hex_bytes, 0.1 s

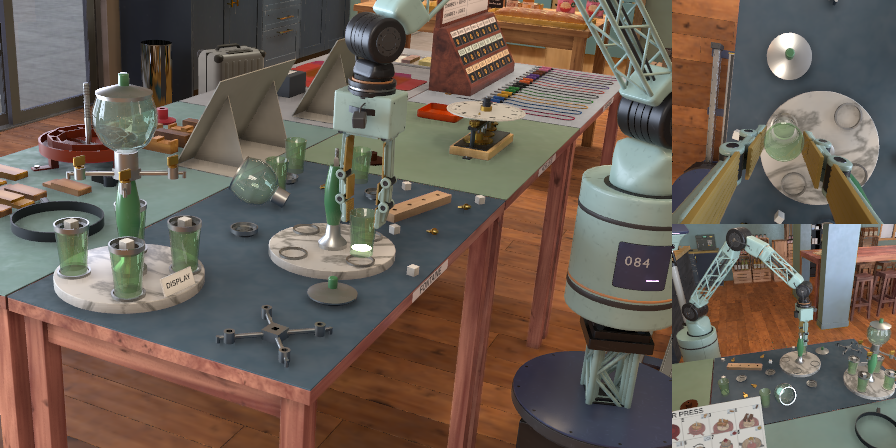R 85 611 1673, 0 100 0, -90 0 44, 56. Camera 738, 2 36 93, 100 -5 0

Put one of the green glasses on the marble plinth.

800800800800800800B22
